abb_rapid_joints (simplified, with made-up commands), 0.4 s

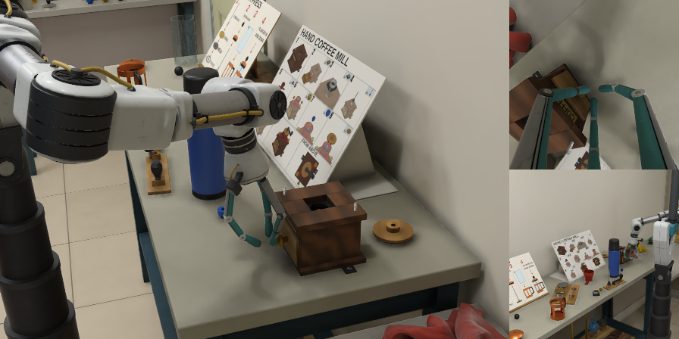R joints 68 88 -85 114 -105 67 100, 406 -419 42, 19 -4 -98, -33 94 -10, 20, tips 0 -16 199, 15 9 199, -15 8 199. Torso joints 469. Base. Camera -61 -1370 733, 38 80 -46, 89 -45 -4
MoveAbsJ [68.3,88.5,-84.6,114.4,-105.1,66.7,99.6], v10, fine, tool0;
g_MoveTo 20.1;
Set_thumb [0.0,-15.5,198.8];
Set_index [14.6,8.5,199.4];
Set_middle [-14.9,8.0,199.2];
Set_torso [469.1];
Set_base [0.0,0.0,0.0];

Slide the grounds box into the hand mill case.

MoveAbsJ [70.8,91.1,-81.1,118.2,-101.9,72.3,99.4], v80, fine, tool0;
g_MoveTo 22.2;
Set_thumb [0.0,-17.9,199.5];
Set_index [14.1,8.8,199.3];
Set_middle [-15.2,8.3,199.3];
Set_base [0.0,-0.1,0.0];
